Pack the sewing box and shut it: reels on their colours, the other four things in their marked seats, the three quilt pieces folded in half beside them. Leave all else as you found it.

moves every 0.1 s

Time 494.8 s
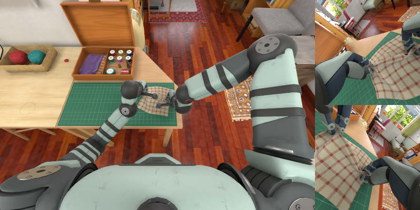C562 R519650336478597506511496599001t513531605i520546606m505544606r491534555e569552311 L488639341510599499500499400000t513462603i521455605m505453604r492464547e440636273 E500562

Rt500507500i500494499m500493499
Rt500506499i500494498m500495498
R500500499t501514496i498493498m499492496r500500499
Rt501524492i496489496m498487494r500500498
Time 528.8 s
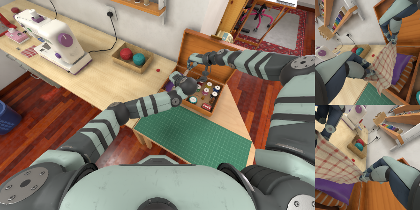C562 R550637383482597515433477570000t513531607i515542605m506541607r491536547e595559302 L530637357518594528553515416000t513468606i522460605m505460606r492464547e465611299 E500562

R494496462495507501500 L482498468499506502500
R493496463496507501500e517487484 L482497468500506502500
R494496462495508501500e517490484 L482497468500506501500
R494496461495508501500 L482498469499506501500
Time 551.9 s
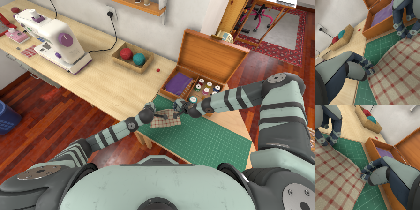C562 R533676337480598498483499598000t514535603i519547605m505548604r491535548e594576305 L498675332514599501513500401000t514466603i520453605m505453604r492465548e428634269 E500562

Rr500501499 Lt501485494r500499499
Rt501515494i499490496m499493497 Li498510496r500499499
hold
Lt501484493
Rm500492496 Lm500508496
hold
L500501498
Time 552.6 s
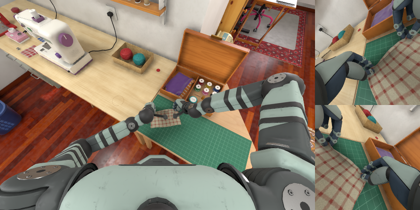C562 R533676337480598498483499598000t514535603i520547605m506548604r491536547e594576305 L498675332514599501513500401000t514466603i520453605m505453604r492464547e428634269 E500562

R500499497m499493497 L500499497t500485494m499507497
R500497496t500514494 L500497497
R500493496i498491496 L500493496t500486494i498509497
R501489496t500508497i499493498m499495498 L500490496t500491497i498507498m500504498
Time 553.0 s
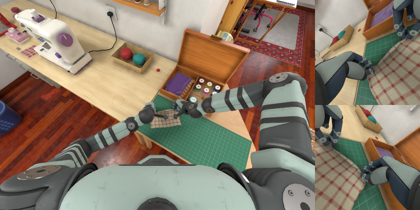C562 R533675336480598497483499598000t514535603i520547605m505548605r491536547e595575304 L498674331514599501512499401000t514465603i520453605m505454604r492464547e428634269 E500562

R501485495t499504499i499496499m500497499 L500486495t499496499i499505499m500502499
R500482494 L500482494
R500479494 L500479493t499495498i499505498
R501478493 L501478493m500503499
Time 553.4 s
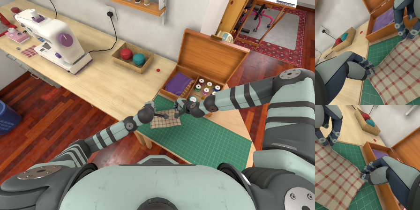C562 R533667334480598497483499598000t514535604i520546606m505548605r491536547e597570303 L498667329514599501512499401000t514466604i520454606m505453605r492464547e428634269 E500562

R501480493i499495498 L501479493
R500483494e506492496 L501483494
R500488496e505494496 L500488496
R500493497 L500492497
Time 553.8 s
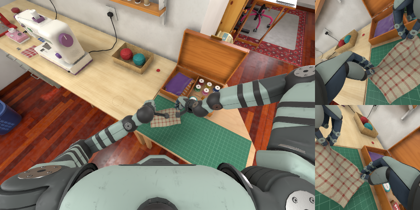C562 R533661332480598497483499598000t514535604i520546605m505548605r491536547e600565301 L498660327514599501512499401000t514466604i520454605m505453605r492464547e429635269 E500562

R500496498 Lr500500501
hold
hold
hold
hold
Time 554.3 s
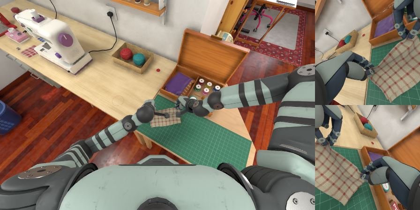C562 R534659331480598497483499598000t514535604i520546605m505548605r491536547e600564301 L499659327514599501512499401000t514466604i520454605m505453605r492464548e429635268 E500562

R500490504501499500500 L499490502500499500500
R499480509502498500500 L499480505501498500500
R499475514504497501500 L501475509501497499500
R499474519505496501500 L501474512501497499500
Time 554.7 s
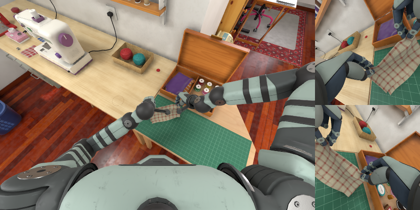C562 R533653335479598500480496598000t514535604i520546605m505548605r491536547e601560299 L499652330515599502515500401000t514466604i520454605m505453605r492464548e432635270 E500562

R499473524505495501500 L501473515502496499500
R499472525505495501500 L500472516502495499500
R499473526506495501500 L500473517502495499500
R498474526506494501500 L501475517502495499500
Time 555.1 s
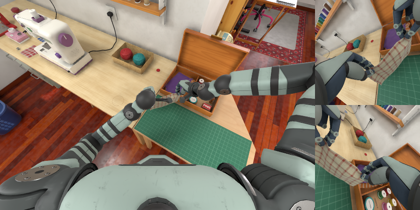C562 R533641346477597506473488596000t514535604i520546605m505548605r491536547e602554297 L499641337516599506521502402000t514466604i520454605m505453605r492464548e438633276 E500562

R498478526506494501500 L501478517502495499500
R497481526506495501500 L501481516502495499500
R497484526506495501500e499503502 L501485516503495499500
R497485526507495501500e498504503 L501486517503495499500
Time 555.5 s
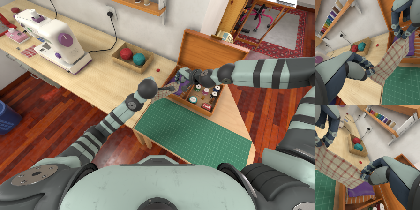C562 R532633358475596512465480592000t514535604i520546605m505548605r491536547e602552297 L500632344517598510529505404000t514466604i520454605m505453605r492464548e442629283 E500562

R498487525506495501500 L501487517502495499500
R497486525506494501500 L501487517502495499500
R497486525506494501500 L502486517502495499500
R497487525506495501500 L502486517502495499500
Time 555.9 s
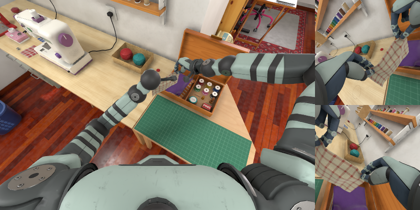C562 R531627370472594518458471586000t514534604i520546605m505548605r491536547e600553298 L500627352517598514536507407000t514466604i520454605m505453605r492464548e445625289 E500562

R497487526507495501500 L502487517502495499500
R496487525507495501500 L501488517502495499500
R496487525506495501500 L502488517503495499500
R496488525506495501500 L502488517503495499500
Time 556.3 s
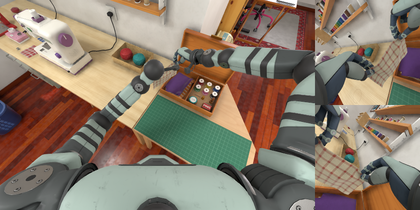C562 R530622382469592524452463580000t514534604i520546605m505548605r491536547e596554301 L502622360517597518543509410000t514466604i520454605m505453605r492464548e448619294 E500562

R496491525506494501500 L502490517502496499500
R496492525506494501500 L503492517502495499500
R496494524506495501500t500506498m500496499 L503494517502495499500
R496495524506495501500t500505498m500497499 L502495517502495499500
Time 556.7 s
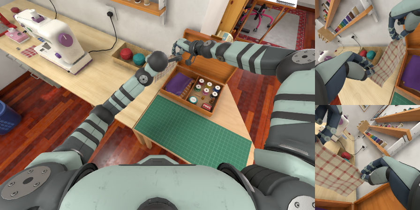C562 R528619393465589529446456572000t514534604i520546605m506548605r491536547e590558305 L503618368517596522550511414000t514466604i520454605m505454605r492464548e451614298 E500562

R496495525506495501500 L502495517502495499500
R495495525506495501500 L503495517503495499500
R495496524507495501500t500507498m499496498 L503496518503495498500
R495496522506495501500t500509497i499495498 L503497517502496498500
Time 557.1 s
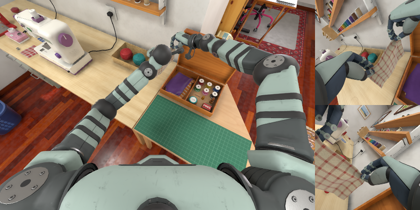C562 R526617405462586534442449563000t513534604i520545605m505547605r491536547e581566310 L504617377517595526557513418000t514466604i520454605m505454605r492464548e455609302 E500562

R496496518505496501500t501511496i499494498m499495498 L503497514502497499500
R497497515505497500500t501512495i499493497m500495497 L501497511502497500500
R497496512504497500500t501513494i498492497m500494497 L501497508501497500500
R497498506t501511496i498493498m500496498e460529502 L501498505501498499500
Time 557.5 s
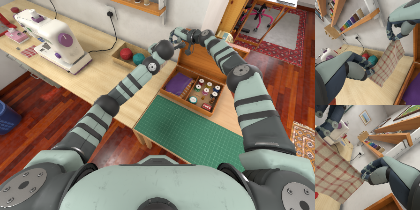C562 R525616413459583537438444556000t513536603i520545605m505546604r491536547e567579312 L506616382516594529560514421000t514466604i520454605m505454605r492464548e458605303 E500562

Rt501513495i498492497m500495498 L499499502
R501498497501501500500t501511496i498493497m500496498
Rt501506498i499495498m500498499 L500498498500500500500
Rt500505498
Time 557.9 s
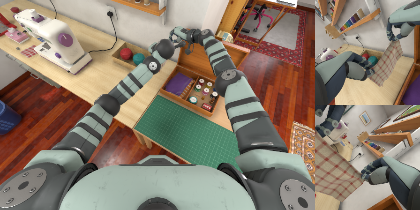C562 R525616414459583538438444555000t513536603i520546605m505546604r491536547e562582312 L506616383517594530561514422000t514466604i520454605m505454605r492464548e458605304 E500562

hold
hold
hold
L498499499
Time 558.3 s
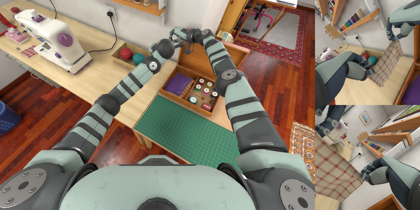C562 R525616414459583538438444555000t513535603i520545605m505546604r491536547e563582312 L506616383517594529561514422000t514466604i520454605m505454605r492464548e459605304 E500562

hold
hold
hold
hold
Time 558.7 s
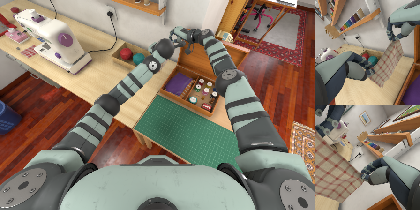C562 R525616414459583538438444555000t513535603i520545605m505546604r491536547e563582312 L506616383517594530561514422000t514466604i520454605m505454605r492464548e458605304 E500562

hold
hold
R499501495 L499502498
R499507495e493512500 L499508498e502508500
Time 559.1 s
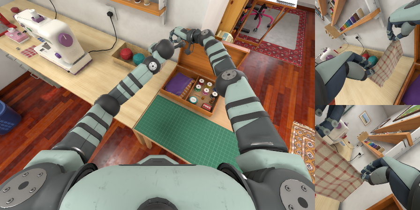C562 R525617414459583538438444555000t513535603i520545605m505546604r491536547e563582312 L506616383517594530561514422000t514466604i520454605m505454605r492464548e458605304 E500562

R499515496e492520500 L499515499e502515500
R500522496e494524500 L499522499e502520500
R500523496e496523500 L499523499e501521500
R499520496e498521500 L500521498e501520500
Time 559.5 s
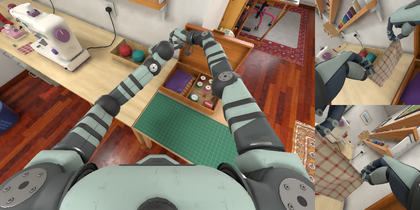C562 R525619414459583538438444556000t513535603i520545605m505546604r491536547e560583312 L506618383517594529561514422000t514466604i520454605m505454605r492464548e458604303 E500562

R499518496e499521500 L499520498e502520500
R499517495e500521500 L499519498e502520500
R499518495e500521500 L500519499e502519500
R500517496e500520500 L499517499e502519501
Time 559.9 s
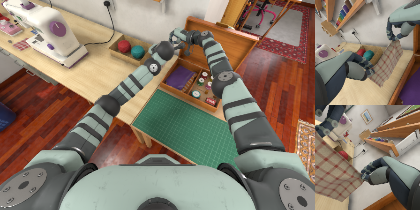C562 R525618414459583538438444556000t513535603i520545605m505546604r491536547e560584312 L506618383517594530561514422000t514466604i520454605m505454605r492464548e458606303 E500562

R500518496e500521500 L499518499e502520501
R500516496e502519500 L499516498e502519501
R499509496e503513500 L499510498e502513501
Re501506500 Le502505501
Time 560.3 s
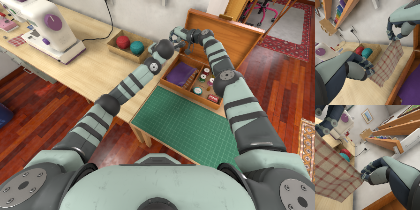C562 R525616414459583538438444556000t513535603i520545605m505546604r491536547e561582312 L505616383517594529561514422000t514466604i520454605m505454605r492464548e458605303 E500562

R500498495 L500499499
hold
hold
hold
hold
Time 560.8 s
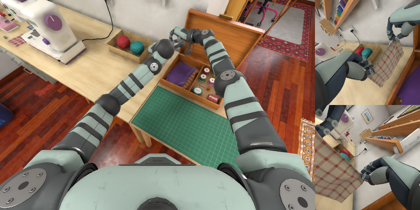C562 R525616414459583538438444556000t513535603i520545605m505546604r491536547e562582312 L506616383517594530561514422000t514466604i520454605m505454605r492464548e459605304 E500562

hold
hold
hold
R500506495 L501507498500500501500
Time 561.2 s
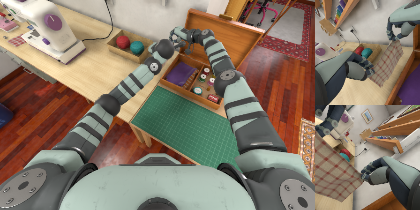C562 R525617414459583538438444555000t513535603i520545605m505546604r491536547e562582312 L506616383517594530561514422000t514466604i520454605m505454605r492464548e459605304 E500562

R501514493 L503515497499500501500
R503517492 L506518496499500501500
R506515492 L510516493499500501500
R514513487498499498500 L518515488
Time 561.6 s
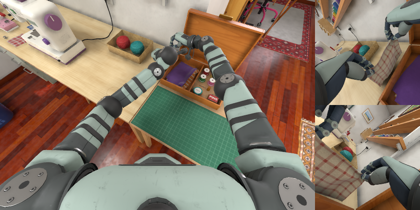C562 R527624412459583537438444556000t513535603i520545605m505546604r491536547e563586312 L509624381515595528561514422000t514466604i520454605m505454605r492464548e460606303 E500562

R523513481496499496500 L524513484
R530510479494500495500 L528511481
R529509479494500494500t501508497i499494498 L530510481
R526512481494499493500t501509497m499496498 L527513482
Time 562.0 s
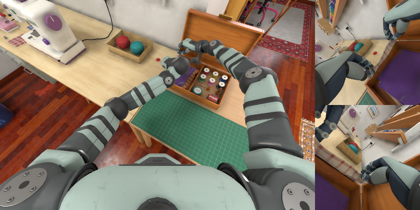C562 R539629404466589530434454559000t513536603i520545605m505546604r491536547e579577310 L522629375515595528561514422000t514466604i520454605m505454605r492464548e466607302 E500562

R524517483493498493500t501507497m500497498 L524517484
R521520485493499493500t501506498i498496498m500498499 L522520485
R520520486494500493500t501505499i498496499 L521520486
R518516487495500493500 L519517487
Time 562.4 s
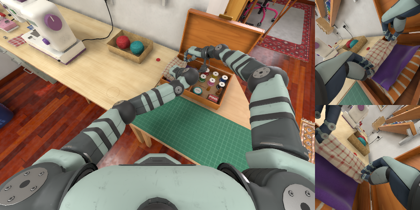C562 R550638398475594521429467562000t512536604i520546606m505546604r491536547e584575309 L532638369515595528561514422000t514466604i520454605m505454605r492464548e473608299 E500562

R516513488495499494500 L517514488
R513510490496499495500t501505498i499495498 L514511489
R511509491497500496500m500497499 L511508491
R506504494 L506504495
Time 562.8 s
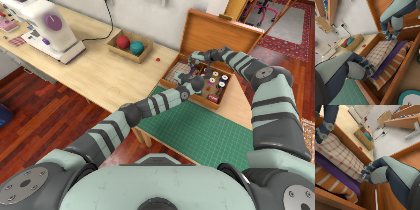C562 R556643395481597516427475564000t512536604i520545606m505546604r491536547e586574308 L538643365515595528561514422000t514466604i520454605m505454605r492464548e479608296 E500562

R501500497499500499500
Rt501506498
hold
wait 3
R499499498
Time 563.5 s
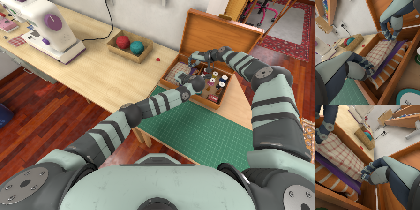C562 R556643395481597515427476564000t512536604i520545605m506546605r491536547e586574308 L538643365515595528561514422000t514466604i520454605m505454605r492464548e479608296 E500562

hold
R498498498
hold
R499498498
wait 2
R499499498
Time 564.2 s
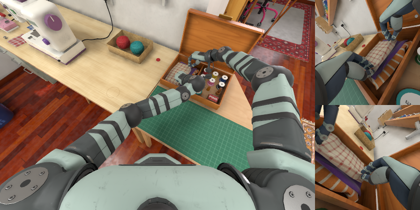C562 R556643395481597515427476564000t512536604i520545605m506546605r491536547e586573308 L538643365515595528561514422000t514466604i520454605m505454605r492464548e479608296 E500562

Le499499502
L499500498
R503501497 L502502497
R506504495 L506504494
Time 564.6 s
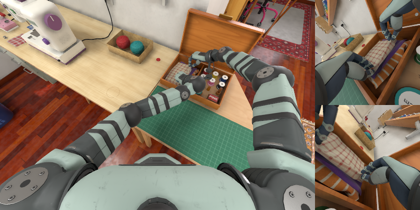C562 R557644394481597515427476564000t512536604i520545605m506546605r491536547e586573308 L539644364515595528561514422000t514466604i520454605m505454605r492464548e479608296 E500562

R509506493 L508505493
R508506493 L508505494
R504503495 L505503496
R501501497
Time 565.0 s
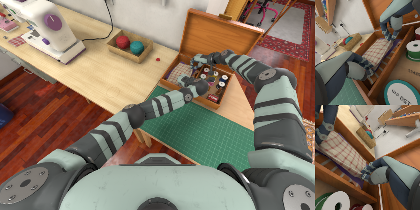C562 R559646393481597516427476564000t512536604i520545605m506546605r491536547e588574307 L542646363515595528561514422000t514466604i520454605m505454605r492464548e482608295 E500562

hold
hold
L499499498
hold
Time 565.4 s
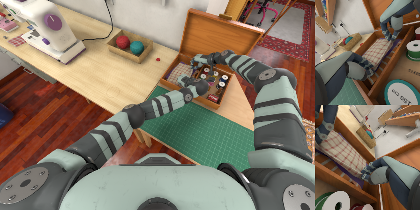C562 R560646393481597515427476564000t512536604i520545605m506546605r491536547e588575307 L542646363515595528561514422000t514466604i520454605m505454605r492464548e482608295 E500562

hold
Rt501502499i500499499m500500499r500499502 Lt499498499i500501499m500500499r500501501
R498499499t500494500i500505500m500506500r500498505 L498499500t499505500i500495500m500495500r500502505
Rt500488501i500511500m500510501r500498507 Lt499511501i500490500m500491500r500502506
Rt500487501i500511500m500510501 Lt499511501i500490500m500491501r500502506
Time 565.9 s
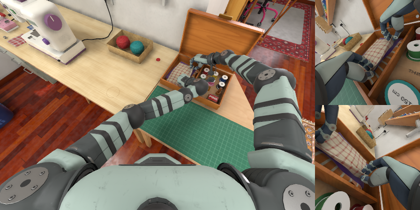C562 R559646393481597515427476564012t512528604i520552605m506553605r491534553e588575307 L542646363515595528561514422012t513473604i520448605m505447605r492466553e482608295 E500562

Rm500506501r500500504 Lr500500504
Lr500500502
hold
hold
R498498499 L498499499
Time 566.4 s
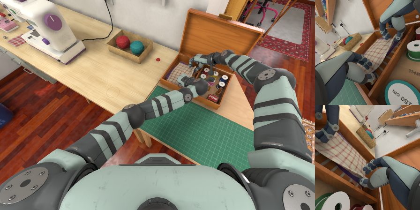C562 R559646393481597515427476564022t513522604i520557605m506557606r491534556e588575307 L542646363515595528561514422022t513478604i520443605m505443605r492466556e482608295 E500562

R497498500 L497499500
R496499500 L496499500
R496499500 L496499500
L497499500
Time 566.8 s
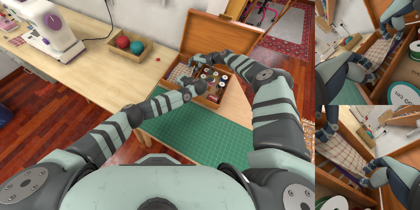C562 R558646393481597515427476564022t513522604i520557605m506557606r491534556e587575307 L541646363515595528561514422022t513478604i520443605m505443605r492466556e481608295 E500562

R498497499 L498498500
hold
hold
hold
R499496498 L499496499
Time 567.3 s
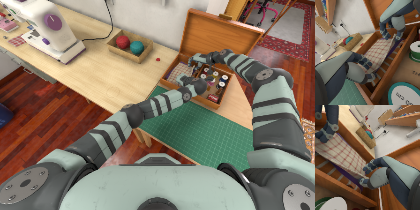C562 R558646394481597515427476564022t513522604i520557605m506557606r491534556e587575308 L540645364515595528561514422022t513478604i520443605m505443605r492466556e481608295 E500562

R499492498 L499493499
R499487498 L498488499
R498484498 L498484499
R497480500 L497480500
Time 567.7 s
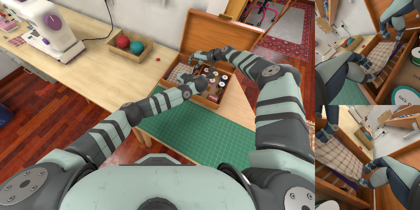C562 R558640394481597515427476564022t513522604i520557605m506557606r491534556e588571307 L540640364515595528561514422022t513478604i520443605m505443605r492466556e480607296 E500562

R495477501 L495478501
R494477501 L494477502
R493479501 L493478503
R494483501 L494484502
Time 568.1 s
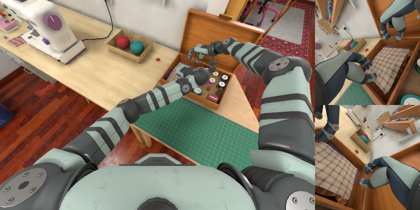C562 R556631395481597516427476564022t513522604i520557605m506557606r491534556e588565307 L538631365515595528561514422022t513478604i520443605m505443605r492466556e478605299 E500562

R496488500 L496489501
R497493499 L498494500
L499497499
hold
hold
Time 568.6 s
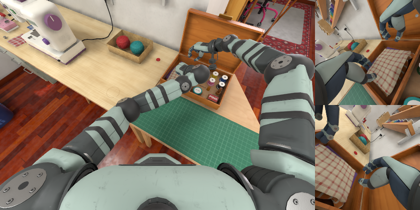C562 R555629395481597515427476564022t513522604i520557605m506557606r491534556e587563307 L537629365515595528561514422022t513478604i520443605m505443605r492466556e478604299 E500562

hold
R499497499 L499497499
R499492499e500497500 L499492499e500492500
R499484498e500488500 L499484499e500483500
R499477497e499481501 L498477498e501478500
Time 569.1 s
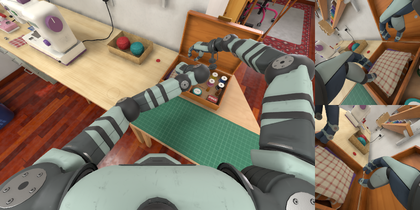C562 R555629395481597515427476564022t513522604i520557605m506557606r491534556e588563307 L537629365515595528561514422022t513478604i520443605m505443605r492466556e477604299 E500562

R500472498e499478501 L498473498e502476500
R499471499e499478501 L499472499e502476500
R499476499e498481501 L499476499e502477500
R499477498e498482501 L499477499e502477500
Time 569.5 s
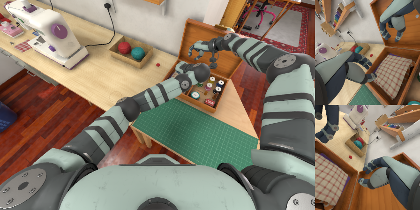C562 R555627395481597516427476564022t513522604i520557605m506557606r491534556e588562307 L537627365515595528561514422022t513478604i520443605m505443605r492466556e478603300 E500562

R499478498e498482501 L499478499e501478500
R499478498e498483501 L499479499e501479500
R499480498e498484501 L499480498e501480499
R499482499e498486502 L499483499e501480499
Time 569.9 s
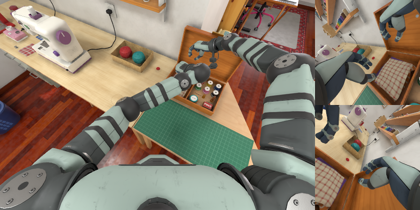C562 R555627395481597515427476564022t513522604i520557605m506557606r491534556e588562307 L537627365515595528561514422022t513478604i520443605m505443605r492466556e477603300 E500562

R499489498e497492502 L499489499e501484499
R499496498 Le501493499
hold
hold
